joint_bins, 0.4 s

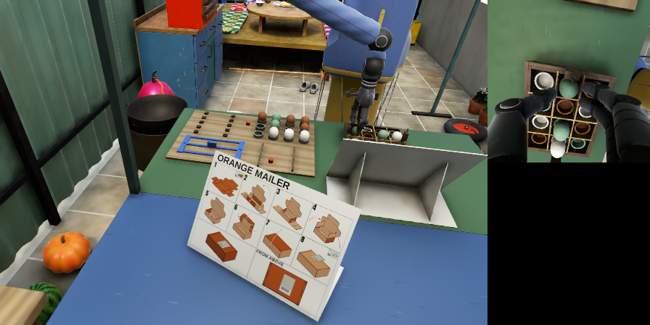R joints 107 11 -111 115 -67 8 -7, 601 95 908, 0 0 -100, -94 -33 0, 41, tips 0 -33 177, 15 33 178, -15 30 178. Torso joints 666. Base. Camera 1977 146 1604, -75 -32 -59, -42 91 3

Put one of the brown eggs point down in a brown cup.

139 152 129 144 124 135 119 75 128 128 128 128 128 128 128 128 128 128 128 128 128
